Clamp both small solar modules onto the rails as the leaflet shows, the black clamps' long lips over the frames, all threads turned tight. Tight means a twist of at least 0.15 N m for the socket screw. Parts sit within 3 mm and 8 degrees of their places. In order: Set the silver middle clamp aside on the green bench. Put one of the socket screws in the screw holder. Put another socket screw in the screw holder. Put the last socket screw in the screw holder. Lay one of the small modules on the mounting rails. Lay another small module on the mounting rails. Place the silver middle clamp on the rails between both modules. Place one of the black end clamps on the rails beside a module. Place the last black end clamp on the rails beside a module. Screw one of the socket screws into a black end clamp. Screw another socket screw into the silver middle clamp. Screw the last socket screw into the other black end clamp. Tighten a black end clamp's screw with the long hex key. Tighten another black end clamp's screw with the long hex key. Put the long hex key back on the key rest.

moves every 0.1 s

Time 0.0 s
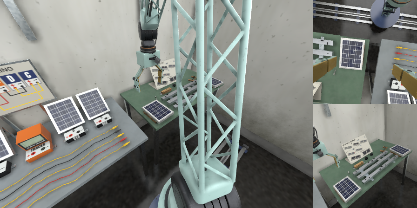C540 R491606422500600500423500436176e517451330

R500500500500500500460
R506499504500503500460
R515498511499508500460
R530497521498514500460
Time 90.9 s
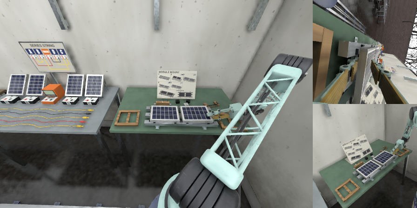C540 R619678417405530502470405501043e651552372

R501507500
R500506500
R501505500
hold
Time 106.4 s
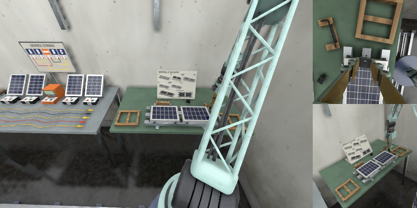C540 R623661428499600501495501400039e588481365

R507516495
R500509501
R499503501499500499500
hold
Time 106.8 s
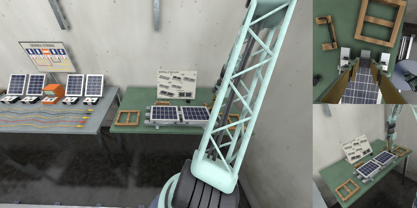C540 R624664428500600500497500400039e590484368

R500500500
R500501500
R500505500
R500509500
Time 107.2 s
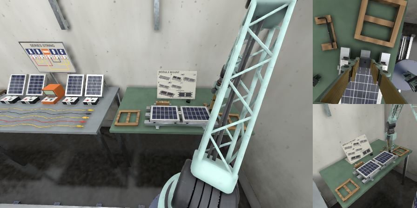C540 R624666428500600500497500400039e590484368

R501513501
R500514500
R499512500501499500500
R498508500
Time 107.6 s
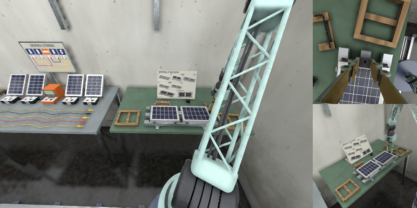C540 R623671428500600500498500400039e592488371

R498505500
hold
R499501500
hold
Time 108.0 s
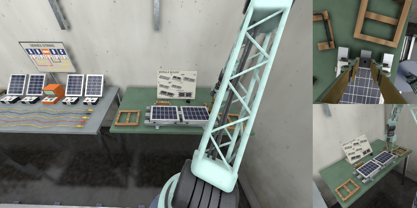C540 R623672428500600500498500400039e592488371

hold
hold
R500501500500500500512
hold
hold
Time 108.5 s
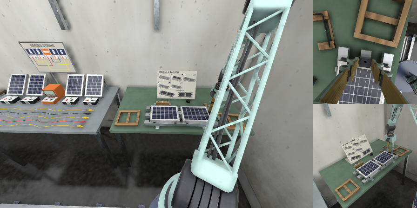C540 R623672428500600500498500400051e592488371

hold
R500499500500501500500
R498490504500503500500
R494480510500506500493
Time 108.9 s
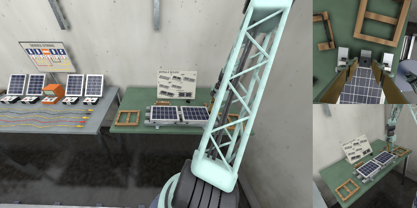C540 R622671428500600500496500400051e591487371

R484481525500509500500
R475489540500511500500
R470498550500511500500
R469500551501511500500
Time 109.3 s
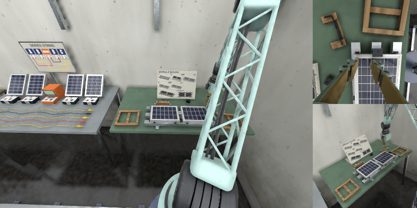C540 R614665443500600500481500402044e583488376

R470503550501510500500
R470506550502510500500
R469508550502510500500
R469509550502511501500
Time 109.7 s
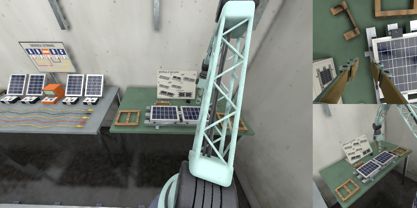C540 R601667464501600499466500406044e574496387

R470512550502512501500
R472514547502512501500
R478516535502511500500
R486515522502510500500
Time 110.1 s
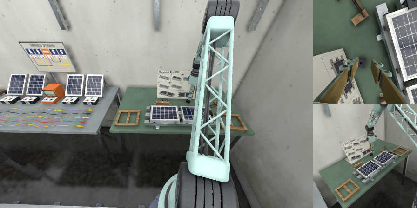C540 R589672482501600499450499413044e568508398

R494510510502506501500
hold
hold
hold
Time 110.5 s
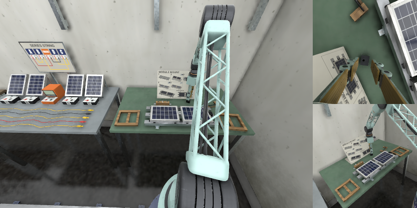C540 R588675485500600500446500416044e567511400

R501504500
R501509500
R501515500
R501517500
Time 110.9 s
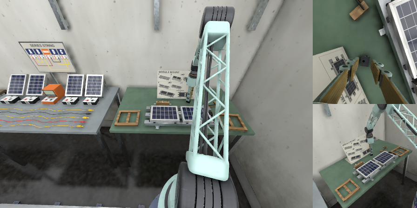C540 R588678485500600500446500416044e568512401

R500514500
R500508500
R500502500
hold
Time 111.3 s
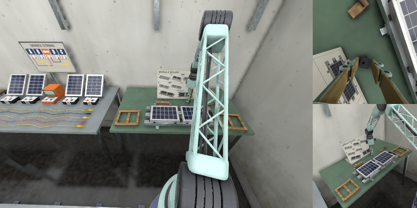C540 R588682485500600500446500416044e568515403

hold
R500500500500500500460
R500500500500500500460
R500500500500500500460
R500500500500500500461
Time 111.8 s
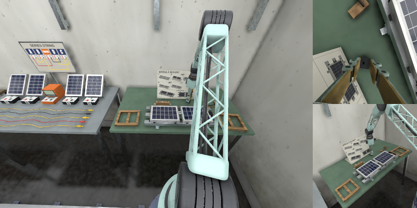C540 R588682485500600500446500416031e568515403

hold
hold
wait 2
R498488499500496500500
R493476497501491500500
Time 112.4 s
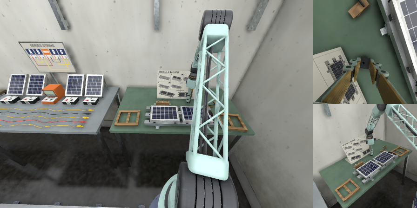C540 R588681485500600500448500415031e568514402

R478468488501482500500
R462472479500474499500
R450476473499471499500
R446479471498470500500
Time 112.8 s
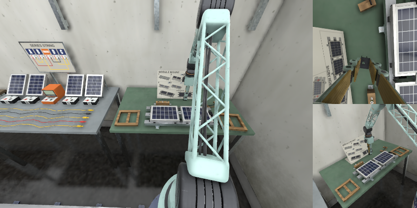C540 R574669478501600503479503402031e558499394

R445484471497471501500
R445486470497471501500
R444488469497471501500
R444489469497471501500
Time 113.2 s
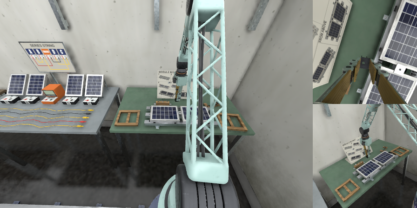C540 R551662465501600502522502402031e544488386

R444490470498471501500
R444491470498470501500
R444493470498470501500
R443494470498470501500
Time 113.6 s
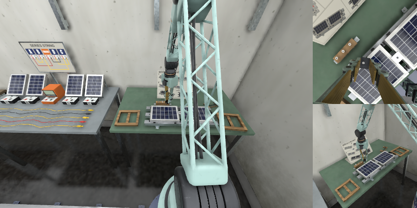C540 R527658452501600502561501421031e530481378

R443495469498469502500
R443496469498468502500
R444499469498467501500
R445503471499466501500
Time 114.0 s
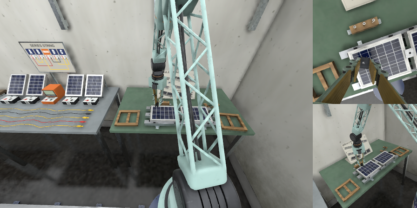C540 R503657439501600501590499457031e515476371

R453510475499467501500
R464517481498471502500
R480519490498482502500
R493516496498493502500
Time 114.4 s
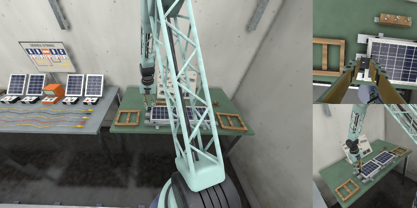C540 R488662431501600501600499496031e505477370

R500509499
R500504501
hold
hold
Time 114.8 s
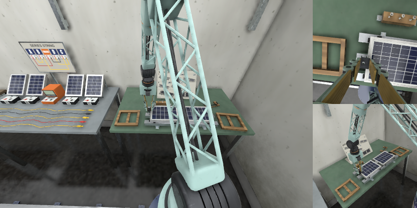C540 R488664431500600500600500497031e505479372

hold
hold
R500504500
R500508500
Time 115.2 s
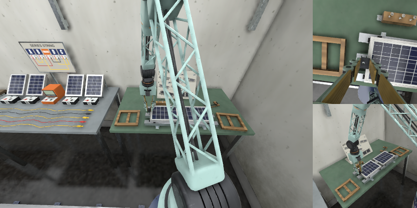C540 R488666431500600500600500497031e505479373

R500513501
R500514500
R501513500
R502509500
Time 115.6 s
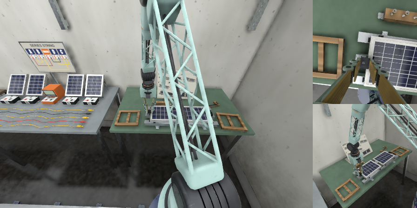C540 R488671431500600500600500497031e504483376

R502505500501499500500
R501503500
hold
hold
R500500500500500500512
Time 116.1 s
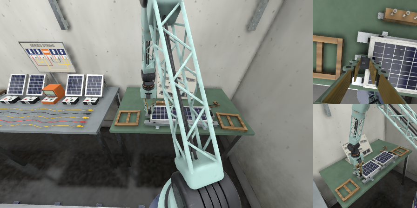C540 R488672431500600500600500498031e504484377

hold
hold
hold
hold
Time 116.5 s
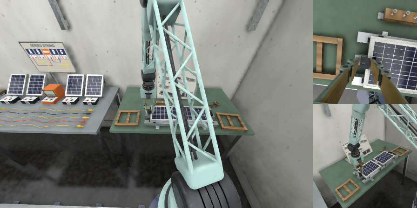C540 R488672431500600500600500498043e504484377

hold
R500498500500501500500
R501490502500504500500
R504481507500508500481
R510480522500517500500
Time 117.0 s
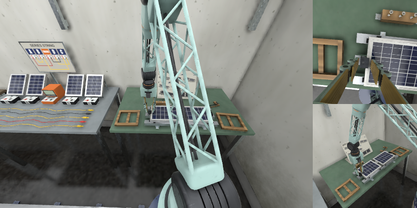C540 R489668433500600501600500492043e505481375

R516486539500526500500
R520495549500530501500
R522499553501531501500
R523503554502530500500
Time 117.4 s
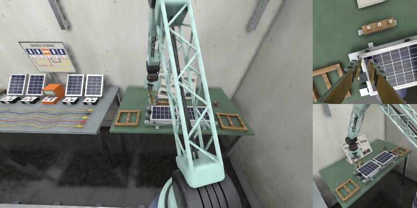C540 R497664451499600500588501453024e512485381

R523507554502529500500
R523510552502529500500
R521513549501529499500
R515515536501524499500
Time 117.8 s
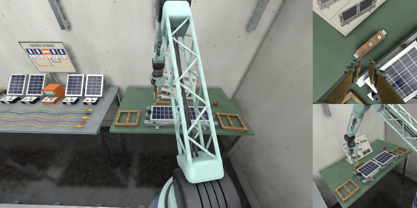C540 R506667473499600499560500420024e518497393

R509515521501516499500
R504509508502508499500
R501504503
hold
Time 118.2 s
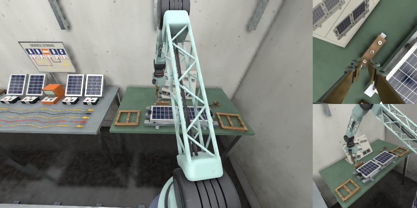C540 R508672478500600499547499412024e519502397

R500499499501500500500
hold
hold
R500505501
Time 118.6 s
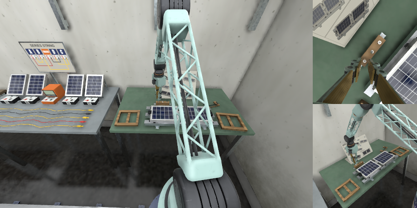C540 R508671478500600500547500412024e519502397

R500510501
R500512501
R500511500
R500508500
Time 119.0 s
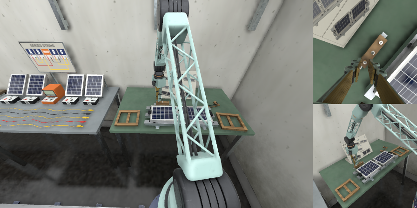C540 R508676479500600500547500412024e519504399

R500505500
R500501500
R500500500500500500485
hold
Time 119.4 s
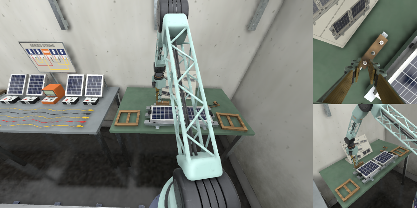C540 R508677478500600500547500412024e519505399

R500500500
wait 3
R500500500500500500496
hold
hold
R500500500500500500510
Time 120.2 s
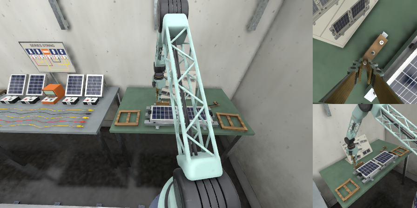C540 R508677478500600500547500412012e519505399

R500500500500500500507
hold
hold
R500500500500496500500
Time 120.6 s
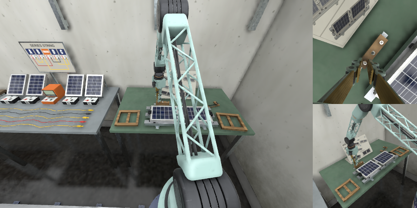C540 R508677478500600500547500412019e519505399

R500500500500490500500
R500500500500480500500
R500500500500471500500
R500500500500470500500
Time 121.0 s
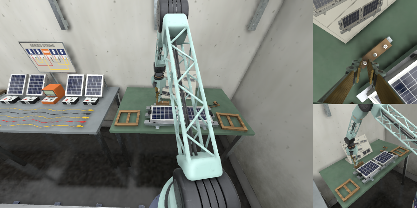C540 R508677478500600500569500428019e519505399

R500500500500476500500
R500500500500485500500
hold
R500500500500499500500
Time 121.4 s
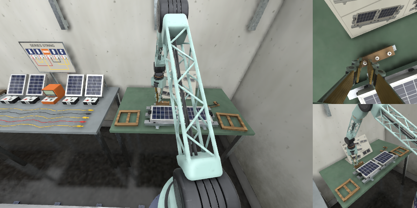C540 R508677478500600500585500447019e518505399

R500500500500500500500
R500500500500500500490
hold
hold
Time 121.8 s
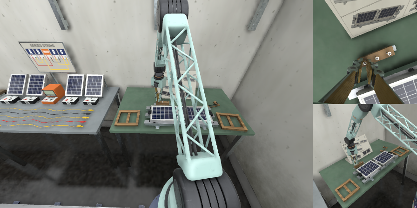C540 R508677478500600500585500447012e518505399

hold
hold
R500500500500500500496
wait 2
R500492500
R500483500
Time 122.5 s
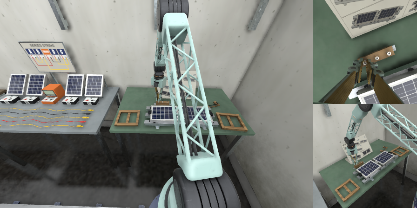C540 R508675478500600500585500447012e519505399

R500478499
R499481499
R497482493500501500500
R493480485501501500500
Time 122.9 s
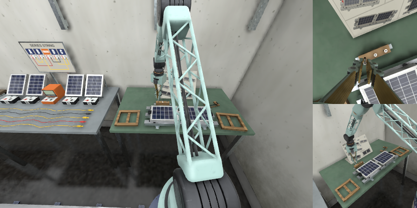C540 R507666476500600501584501446012e519499394

R486479469
R480478456
R476480448
R475483446
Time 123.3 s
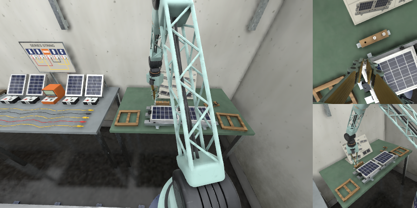C540 R499658458500600504584502446012e514485381

R476487446
R476490446497499500500
R476495446496499500500
R477501449496499500490
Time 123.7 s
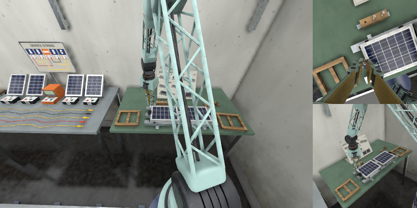C540 R489654435501600503585501447012e508475368

R485509467
R493514485497500501500
R499512498
hold
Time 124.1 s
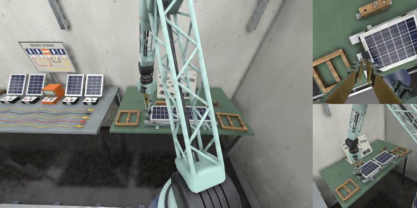C540 R486658429500600500585500447011e505475367

hold
hold
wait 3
R500501501
R501501503
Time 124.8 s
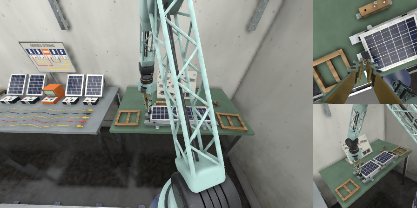C540 R486659429500600500585500447011e505475368

R502502504
R502502505500500501500
R502502505
R502503504
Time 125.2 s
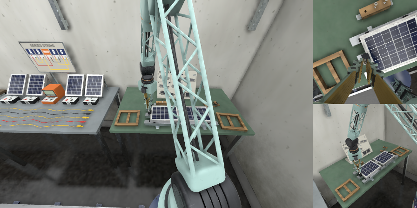C540 R487659431499600500585501447011e506476369

R501504502
R500505501
R500505500
R500505499
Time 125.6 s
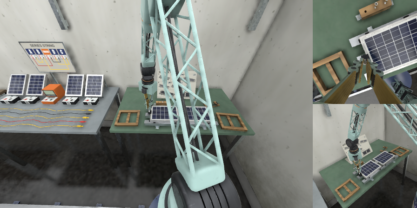C540 R487661432499600500585501447010e506477371

R500505499
R500505499
R500506500
R500506500
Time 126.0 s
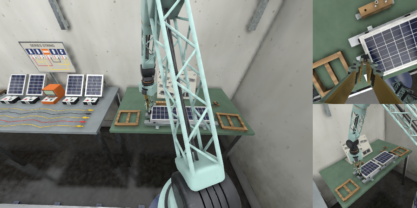C540 R487664431499600500585501447010e505479372

R500505500
R500505500
R500505500
R501505500
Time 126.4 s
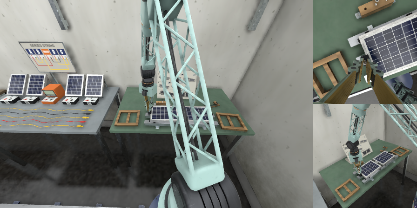C540 R487666431499600500585501447010e505480373

R501505500
R500505500
R500506500
R500505499
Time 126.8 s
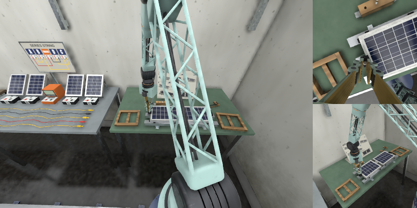C540 R487668431499600500585501447010e504481375

R500505500
R500503500
hold
R500500500
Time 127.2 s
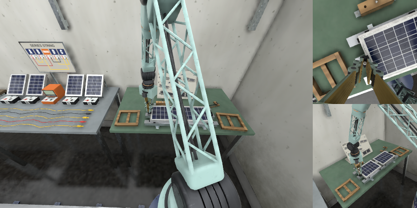C540 R487669431499600500585501447010e504482376

hold
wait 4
R500500501500517501500
R500500501500533500500
R500500501500540500500
